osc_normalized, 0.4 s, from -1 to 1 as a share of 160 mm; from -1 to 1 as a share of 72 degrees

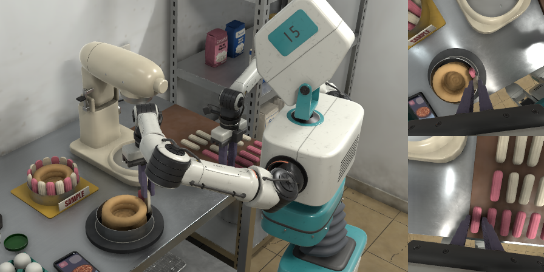R 340 -100 29, -1 0 -100, -22 -97 0, 32. L 439 230 108, -1 0 -100, -55 -84 0, 12. Camera -344 1414 1204, 38 -75 -54, -88 -47 3

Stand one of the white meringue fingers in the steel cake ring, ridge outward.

[0.001, 0.002, -0.041, 0.000, 0.000, 0.000, 0.49, -0.001, 0.001, -0.098, 0.000, 0.000, 0.000, 0.83]
